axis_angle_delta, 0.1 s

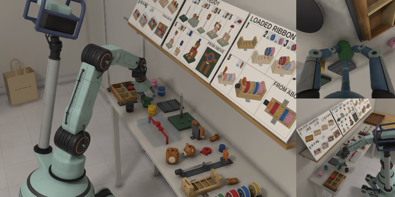R 488 228 46, 29 14 -95, 86 40 32, 38, tips 0 -27 146, 24 13 146, -23 13 146. Base. Camera -404 -1370 1065, 43 76 -48, 87 -49 0

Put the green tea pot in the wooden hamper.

position: 0.0 0.1 0.5; gripper: 2.3; thumb: 0.0 1.0 -0.3; index: -1.1 -0.6 -0.4; middle: 1.2 -0.7 -0.5
